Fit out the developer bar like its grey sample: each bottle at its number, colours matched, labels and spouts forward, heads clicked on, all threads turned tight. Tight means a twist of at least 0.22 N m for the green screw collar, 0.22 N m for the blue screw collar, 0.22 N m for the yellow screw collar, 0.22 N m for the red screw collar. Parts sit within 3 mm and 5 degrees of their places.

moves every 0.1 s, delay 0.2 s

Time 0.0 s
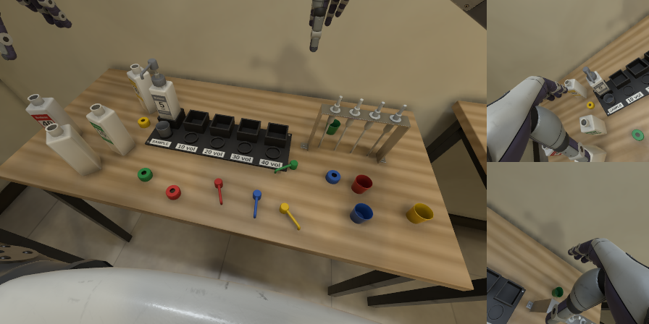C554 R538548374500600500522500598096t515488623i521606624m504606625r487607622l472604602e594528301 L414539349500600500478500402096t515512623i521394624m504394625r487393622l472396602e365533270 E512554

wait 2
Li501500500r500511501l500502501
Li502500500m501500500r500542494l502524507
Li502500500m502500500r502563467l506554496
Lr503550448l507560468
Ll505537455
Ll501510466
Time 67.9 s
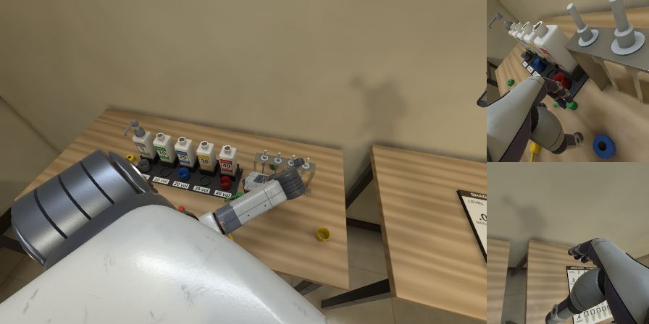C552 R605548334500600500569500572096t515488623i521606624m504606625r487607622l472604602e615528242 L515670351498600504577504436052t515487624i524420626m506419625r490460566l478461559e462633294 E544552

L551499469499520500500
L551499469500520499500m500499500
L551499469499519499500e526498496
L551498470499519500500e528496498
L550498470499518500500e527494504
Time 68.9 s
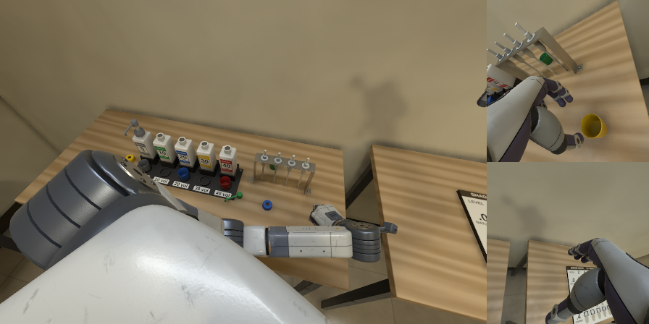C552 R605548334500600500569500572096t515488623i521606624m504606625r487607622l472604602e615528242 L567670319499600503520503402054t515488624i524418626m506419625r490460566l478461559e489629295 E544552

L501509500500501500500e501498507
hold
hold
hold
L499508499i500501500
L499516499t500499500
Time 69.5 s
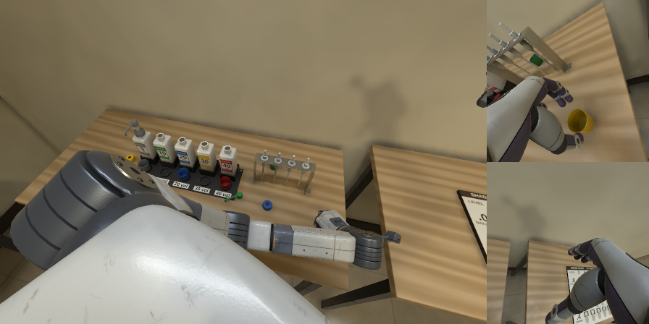C552 R605549334500600500569500572096t515488623i521606624m504606625r487607622l472604602e615529242 L570675317499600503516503401054t515488624i524418626m506419625r490460566l478461559e492627299 E544552

L499519499t500494500i500503500m500502500r500500499l501500499
L500516500499500499500t500499500i500501500m500500501r500499500l501500500
L500509500t500495500i500502500m500502500
L500502500500500500500t500501500i500501500r500500501
hold
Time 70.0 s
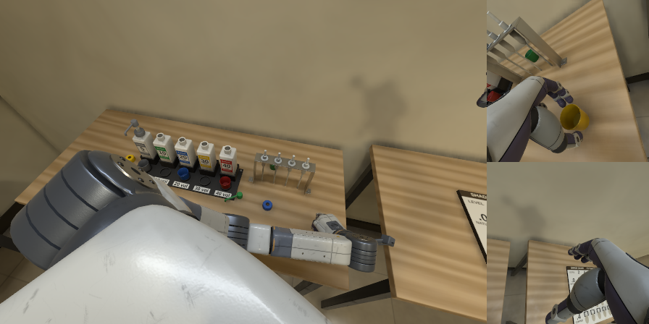C552 R605549334500600500569500572096t515488623i521606624m504606625r487607622l472604602e615529242 L570682317500600502516502401050t515484624i524420626m506419625r490460565l479461559e491627297 E544552

hold
Lt500496500i500505500m500505500
hold
Lt500496500i500505500m500505500
Lt500496500i500506500m500505500
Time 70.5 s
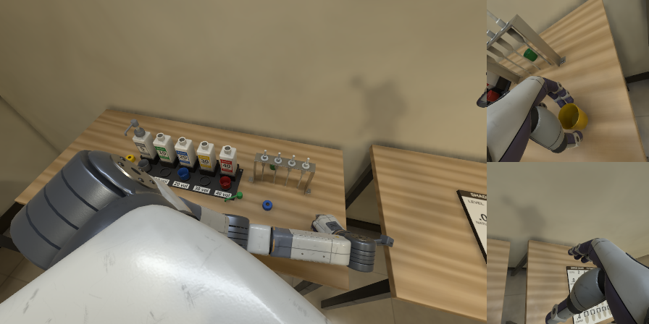C552 R605549334500600500569500572096t515488623i521606624m504606625r487607622l472604602e615529242 L570682317500600502516502401044t515483624i524424626m506423625r490460566l479461559e491627297 E544552

Li500506500m500505500
Lt500501500i500503500m500505500
Lt500496499m500501499r500500499
Lt501490499i499503499m500501499r500500497l500499498
L500499500t501486498i499504499m500503499l500500497
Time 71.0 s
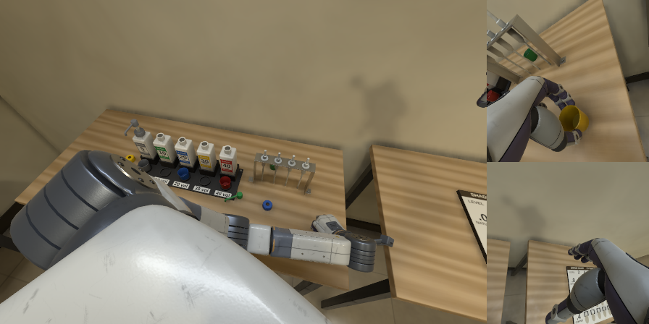C552 R605549334500600500569500572096t515488623i521606624m504606625r487607622l472604602e615529242 L570682317500600502516502401038t515482624i524429626m506429626r490460566l479461559e491627297 E544552

L498491501500499500500t501488498i499505499m500504499r500500497l501500497
L494482503500498500500t501488498i499508498m500507498r500500497l501500497
L483480509500495500500t501489498r500500497
L470482516500491500500r500500497l500500498e478504512
L457487523500487500500t501488498m500506499r500500497l500500498e469505513
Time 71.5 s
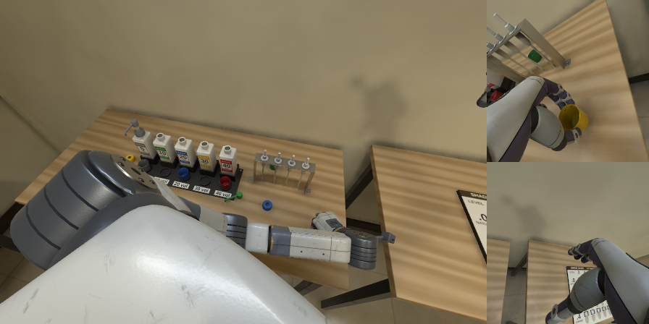C552 R605549334500600500569500572096t515488623i521606624m504606625r487607622l472604602e615529242 L568677318500600502518502402035t515479624i524429625m506428625r490460562l479461555e490627298 E544552

L449492527500484500500e464505511
L446494529500483500500m500505499r500499498l500499498e462503509
L445494529500483501500e462502508
L445494529500483501500e463500507
L446495529500484501500r499499499l500499499e464500502
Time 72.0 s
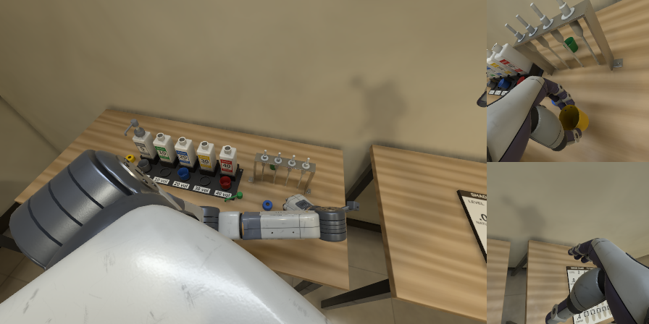C552 R605548334500600500569500572096t515488623i521606624m504606625r487607622l472604602e615529242 L543671331500600502543502410035t515480624i524430625m507429625r491460558l479460552e473630304 E544552

L446495529500484500500e467502491
L445495529500483500500e472504483
L446495528500483501500i499506499r500499499l500499499e476502484
L446494528501483501500e479500488
L446494529501483501500e480499492
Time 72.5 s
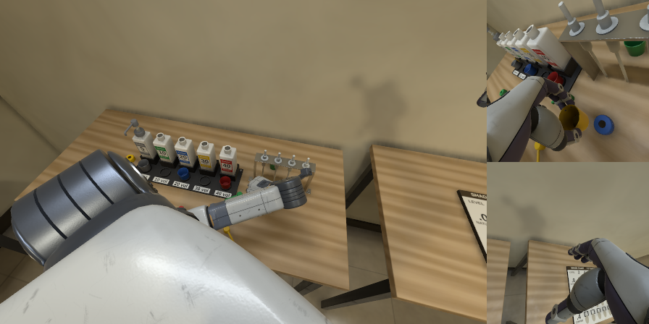C552 R605548334500600500569500572096t515488623i521606624m504606625r487607622l472604602e615528242 L513668347499600501569501428035t515480624i524430625m507429625r490459557l478459551e455630302 E544552

L446495529500483500500e482498496
L446495529500484500500
L446496529500484501500
L446499529500483501500
L449504527500484501500
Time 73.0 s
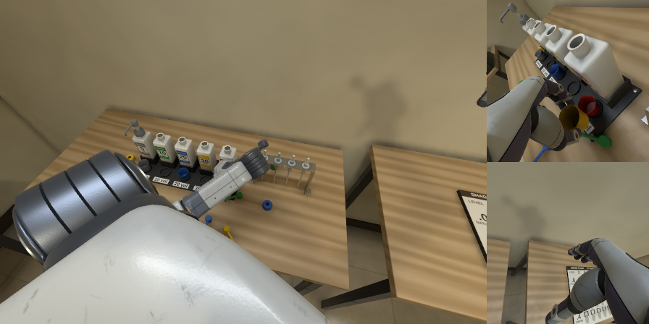C552 R605548334500600500569500572096t515488623i521606624m504606625r487607622l472604602e615528242 L484665363499600501588502453035t515480624i524429625m507429625r490458556l478458551e443629298 E544552

L457512522500487500500e490495505
L468518517501490500500e493496504
L482521510501494501500
L493520504
L499512501
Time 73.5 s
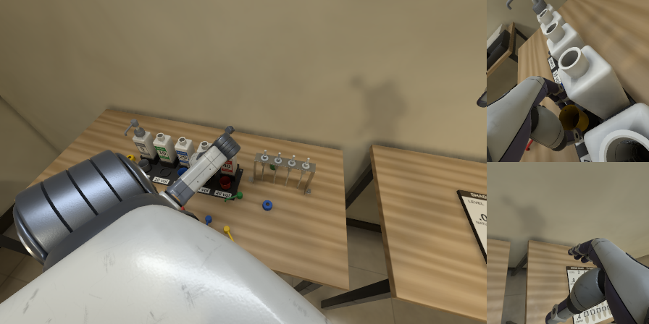C552 R605548334500600500569500572096t515488623i521606624m504606625r487607622l472604602e615528242 L461671375498600501597502475035t515480624i524429625m507429625r490458556l478458551e438627300 E544552

L500504500500500500500
hold
hold
L500504501
L499509501499500501500
L499512501
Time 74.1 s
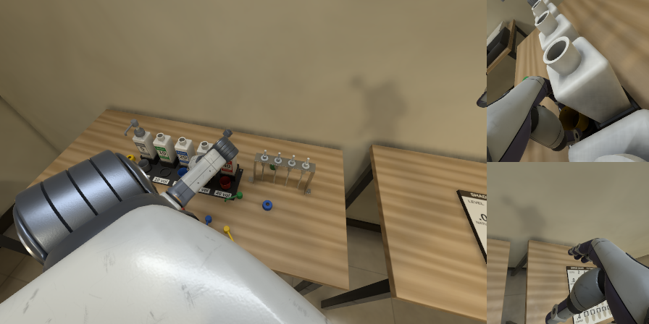C552 R605549334500600500569500572096t515488623i521606624m504606625r487607622l472604602e615529242 L460675375498600501597502476035t515480624i524429625m507429625r490458556l478458551e438627300 E544552

L499512501
L500508500
hold
hold
hold
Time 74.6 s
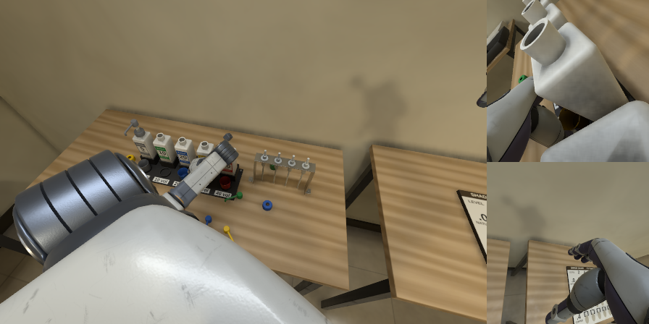C552 R605549334500600500569500572096t515488623i521606624m504606625r487607622l472604602e615529242 L459680376497600500597503476035t515479624i524429625m507429625r490458556l478458551e440628300 E544552

Lt500491498i500505499m500504498r500499500
Lt500497500i500502500m500501500
Lt500501500i500499500m500499500r500501500
Lt500503500i499497500m500497500r500501500
Lt500505500i500495500m500495500
Lt500507500i500492500m500492500r500501504l500502503
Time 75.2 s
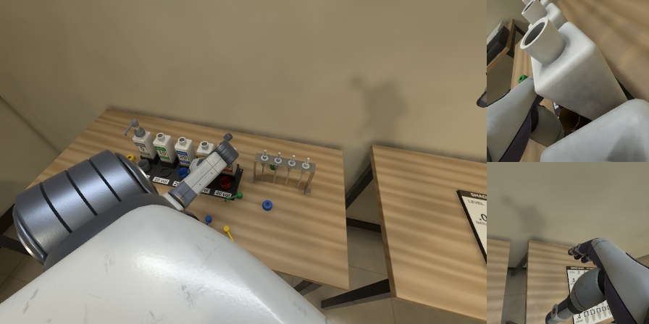C552 R605549334500600500569500572096t515488623i521606624m504606625r487607622l472604602e615529242 L459680376497600500597503476037t515481624i524429626m507428625r490457556l478458551e440628300 E544552

Lt500504500m500494500l500501503
Li500497500m500497500r500501507l501502506
L500498500l501501503
L500487500r500500504l500500502
L500474501t500499500l500500502
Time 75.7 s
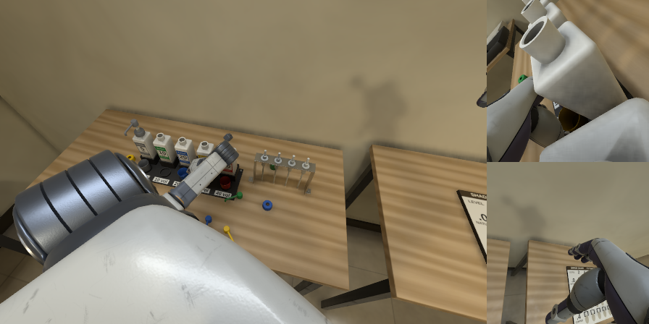C552 R605549334500600500569500572096t515488623i521606624m504606625r487607622l472604602e615529242 L459680376497600500597503476052t515487624i524420626m507420625r490459561l478460554e440628300 E544552

L500459501r500500502e491495508
L501448502500502500500e501499505
L503447503500503499500l500500502e535512491
L504449504500504500500e560518485
L506451504500506501500e558511494
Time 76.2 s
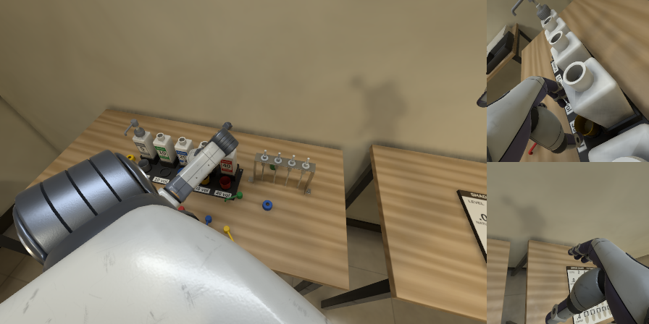C552 R605548334500600500569500572096t515488623i521606624m504606625r487607622l472604602e615528242 L460664376497600500597503475051t515486624i524420626m507420625r490460566l478461558e438627302 E544552

L510449509501510500500e544502506
L513455514502514500500e529497513
L515469517503517499500e513497513
L518485520503521499500
L522498523503524498500
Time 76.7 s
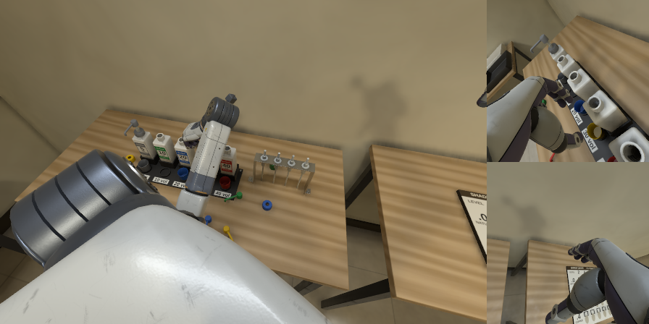C552 R605549334500600500569500572096t515488623i521606624m504606625r487607622l472604602e615529242 L464637381499600502592502460051t515486624i524420626m507420625r490460566l478461559e462631302 E544552

L528507524504528497500t500501500i500499500
L533512525505533496500
L538515524504536495500
L540517521503537494500e483498502
L541519519503537494500m500499500
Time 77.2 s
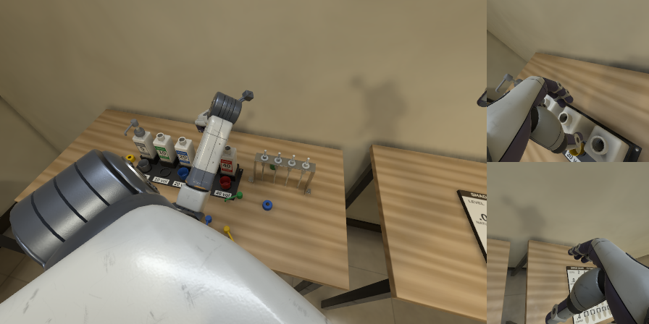C552 R605548334500600500569500572096t515488623i521606624m504606625r487607622l472604602e615528242 L477635393505600508563503422052t515487624i524420626m507420625r490460566l478461559e460630304 E544552

L542519517502537493500
L544520515501537493500
L545520513500537493500
L545521511499537493500t500501500i500499500
L543520509498536493500
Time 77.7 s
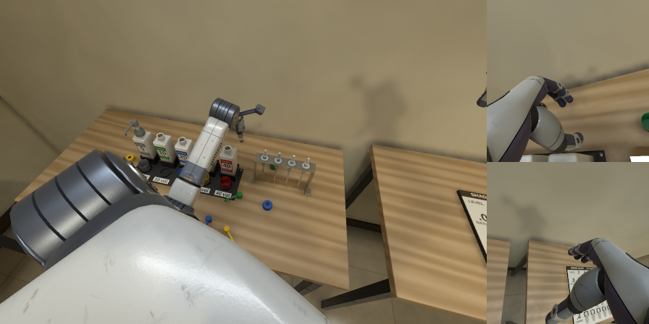C552 R605548334500600500569500572096t515488623i521606624m504606625r487607622l472604602e615528242 L500645403519598502499502400052t515487624i524420626m507419625r490460566l478461559e453628309 E544552

L541519504498536493500
L538518499497535494500
L534518492497532495500m500499500
L528517485497528496500
L521521481497522497500
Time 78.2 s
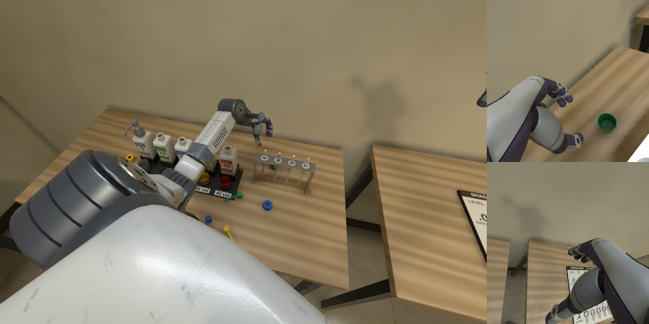C552 R605548334500600500569500572096t515488623i521606624m504606625r487607622l472604602e615528242 L523655405525595482437502423054t515488624i524419626m507419625r490460566l478461559e455619325 E544552

L516530483497518498500
L511534489498512498500
L505530495499506499500
L501522498
hold
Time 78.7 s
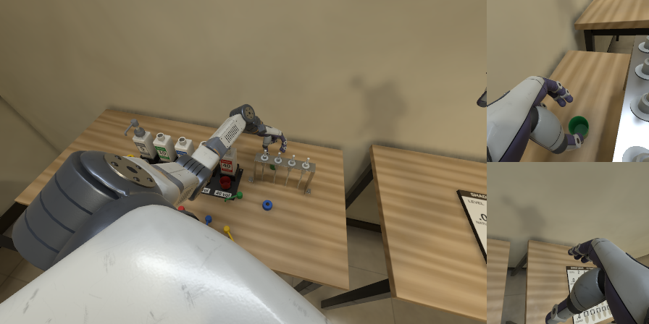C552 R605548334500600500569500572096t515488623i521606624m504606625r487607622l472604602e615528242 L534669397520593468412503453054t515488624i524419626m507418625r490460566l478461559e466615331 E544552

L500502499
hold
hold
L499509500m500501500
L499518500t500499500
